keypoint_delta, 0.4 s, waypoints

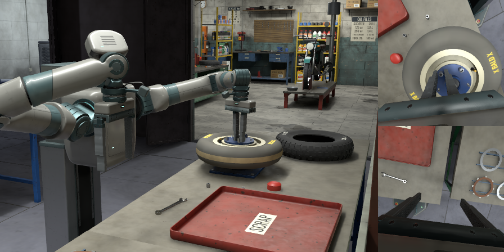R -200 343 1211, 0 100 0, -40 0 -92, 128. L 214 439 1887, 0 100 0, -72 0 70, 22. Base. Camera 1354, 0 20 98, 100 0 0

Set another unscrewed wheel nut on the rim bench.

R500500500500500500500500500 L499500500542500511462499488 B500500500
